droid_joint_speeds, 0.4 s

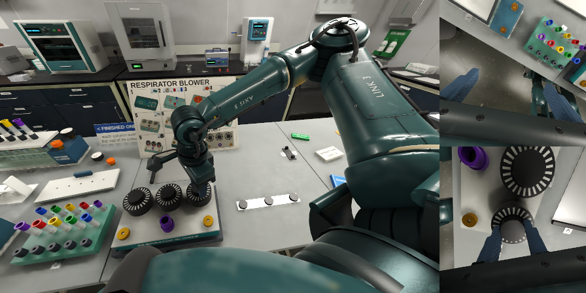R joints 115 29 -115 123 -77 68 167, 346 -86 111, 0 0 -100, 99 16 0, 37. L joints -7 115 18 103 116 -93 20, 373 424 265, 0 0 -100, 0 -100 0, 110. Torso joints 389. Base. Head -26 41. Camera 105 -37 475, 68 -33 -66, -43 -90 0

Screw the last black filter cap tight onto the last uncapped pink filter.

[0.00, 0.00, 0.00, -0.01, 0.01, 0.00, 0.00, 0.57, -0.01, 0.00, 0.00, 0.00, 0.00, 0.00, 0.00, 0.00, 0.000, 0.000, 0.000, 0.000, 0.00, 0.00]
